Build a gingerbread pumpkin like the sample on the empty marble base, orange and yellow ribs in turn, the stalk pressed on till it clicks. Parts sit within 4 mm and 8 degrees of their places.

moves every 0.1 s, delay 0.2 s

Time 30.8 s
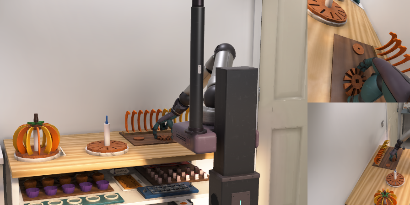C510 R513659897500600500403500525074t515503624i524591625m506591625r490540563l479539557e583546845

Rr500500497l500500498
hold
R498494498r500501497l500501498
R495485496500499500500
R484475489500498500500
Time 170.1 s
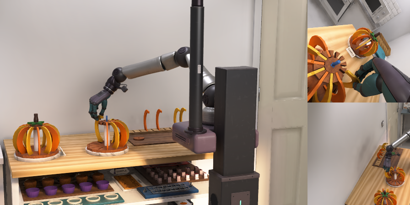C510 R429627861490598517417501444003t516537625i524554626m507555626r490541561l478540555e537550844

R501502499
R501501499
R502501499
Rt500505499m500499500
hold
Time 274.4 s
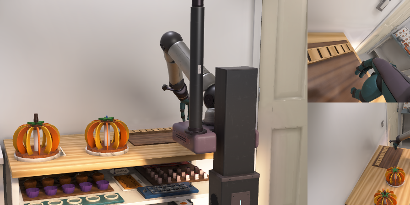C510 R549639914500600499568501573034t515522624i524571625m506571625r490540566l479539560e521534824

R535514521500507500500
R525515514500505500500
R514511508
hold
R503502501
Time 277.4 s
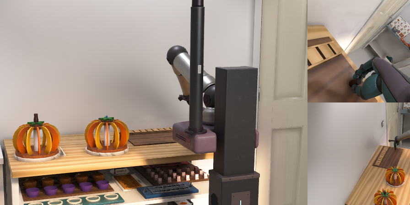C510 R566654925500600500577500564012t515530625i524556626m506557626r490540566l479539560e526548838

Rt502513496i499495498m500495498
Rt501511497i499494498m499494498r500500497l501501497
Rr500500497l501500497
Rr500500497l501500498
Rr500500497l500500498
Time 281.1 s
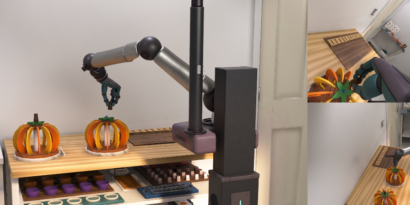C510 R444607846500600500577500564010t515533624i524557625m506557625r490542556l478541551e493538773

hold
hold
hold
R502504500501500499500
R502508500502500498500
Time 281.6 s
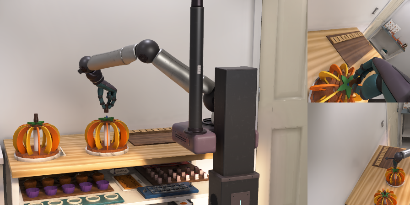C510 R442609844500600500577500564010t515533624i524557625m506557625r490542556l478541551e493539773

R502510500503500498500
R501509500502500498500
R502506499
R502503499
R502501499
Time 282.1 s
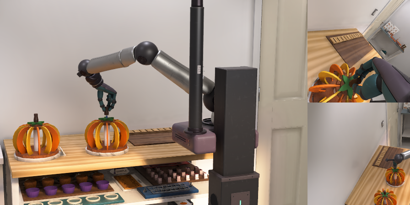C510 R442612845502600502577497564010t515533624i524557625m506557625r490542556l478541551e492541772

R502501499
R502501500
R502501500
R502501500
R501501499
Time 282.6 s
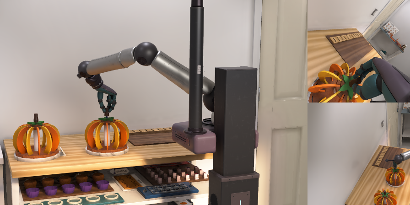C510 R442613845503600502577496564010t515533624i524557625m506557625r490542556l478541551e491541772

hold
R501500499
hold
hold
R502503500t501517494i498490496m500491495r500501500
R502506500t502525490i497486494m500487493
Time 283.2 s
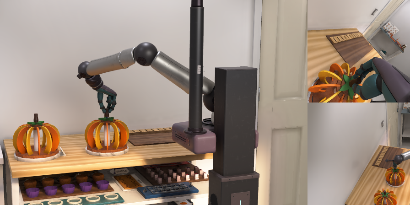C510 R442614845503600502577496564010t515533624i524557625m506557625r490542556l478541551e491542772

R501507499t502526490
R501507499t503526490m499486493
R501506499m498485492
R501508499t505526490
R501510499
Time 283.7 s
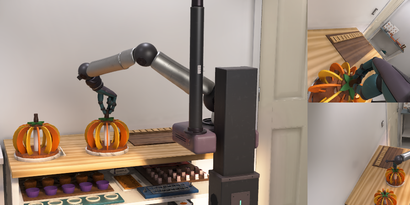C510 R442616845503600503577496564008t514534624i524556625m507557625r490543556l478541551e490542772

R501511499500500500500
R500512499
R500514499t505526489m499486493l500501500
hold
hold
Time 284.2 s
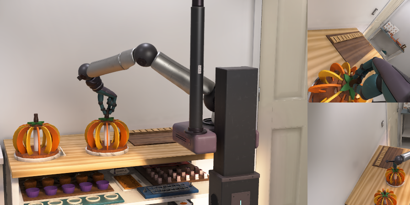C510 R442616845502600503577496564008t513533624i524556625m507557625r490543556l478541551e490543772

hold
R500510500
R500506500
R500502500
R501499500
R501499500
hold
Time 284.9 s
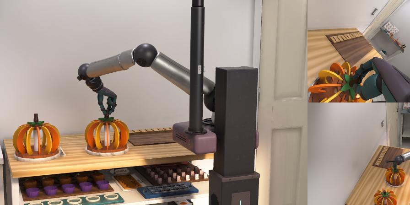C510 R442616845503600503577496564008t514534623i525556625m507558625r490543556l478542551e490543772

hold
R501497500t504523492i497489496m498487494
R501495500t503517494i497492497m499490495
Rt503513496i498494498m499492496
Rt503510497i498495498m500493497
Rt503508498i499496499m500495498
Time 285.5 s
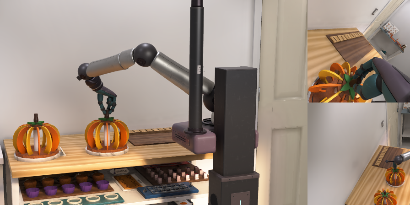C510 R442616845503600502577496564009t513533624i524556625m506558626r490543556l478542551e491542772

Rt502507499
Rt502506499i499497499m500496498l501499500
Rt502505499m500497499r500499501l501499501
Rt501503499i500499499m500498499l500500501
Rt500501500i501500500m499500500r500500499l500501500
Rt500498500i500502500m500502500r500501499
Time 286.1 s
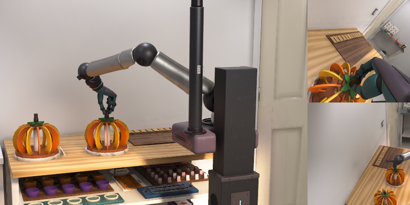C510 R442615845503600503577496564011t513532624i524557625m507558626r490542557l478541552e491542772

Rt500496500i500504500m500504500
Rt501490500i501513500m500512500r500499502l500499501
Ri500513500m500512500r500497503l501498505
Rt501495500i499509500r500498506l500498503
Ri499503500l501497504
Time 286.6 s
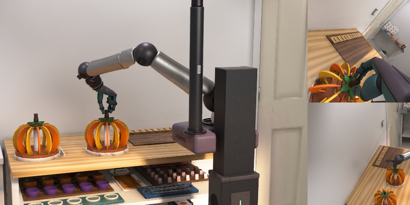C510 R442615845503600503577496564026t514525625i525565625m506566626r490542557l478542552e491542772

Rt501501500m500500499r500500503l501498503
Rr500500502
Rr500500502l500500502
Rr500500502
Rr500500502l500500501
Rr500500502l500501501
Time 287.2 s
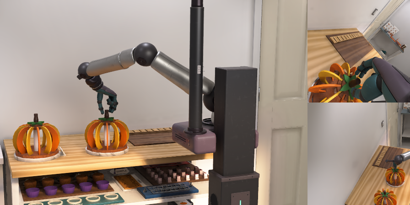C510 R442615845503600503577496564033t515523625i524571625m506571625r490540564l479538558e491542772

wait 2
R502487499
R502474498t500494500i500505500m500506500
R504459491t500485500i500514500m500515500
R508453481
R515457462
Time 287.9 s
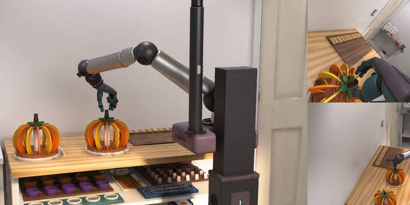C510 R442609844503600503577496564045t515517625i524577626m506577625r490540566l479539559e492539772

R521466444
R526475432i500501500
R527481430
R523485441
R518489455
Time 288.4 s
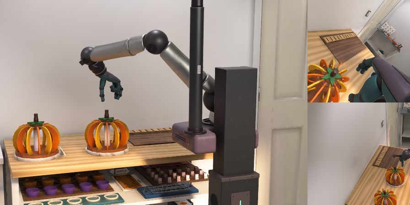C510 R449596826502600503577496564063t515508625i524585626m506585625r490540566l479539559e501529762

R511493473
hold
R503499496
hold
hold
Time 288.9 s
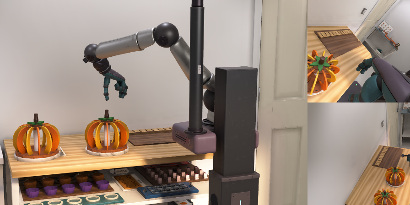C510 R454592812503600503577496564063t515508625i524585626m506585625r490540566l479539559e511522753

hold
hold
hold
hold
hold
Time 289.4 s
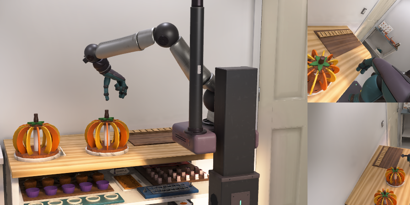C510 R454592812503600503577496564063t515508625i524585626m506585625r490540566l479539559e511521753

hold
hold
hold
hold
hold
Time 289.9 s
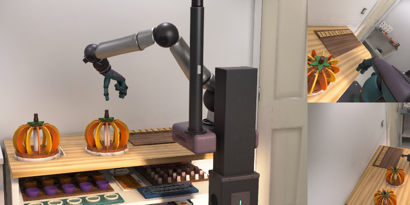C510 R454592812503600503577496564063t515508625i524585626m506585625r490540566l479539559e511521753

done
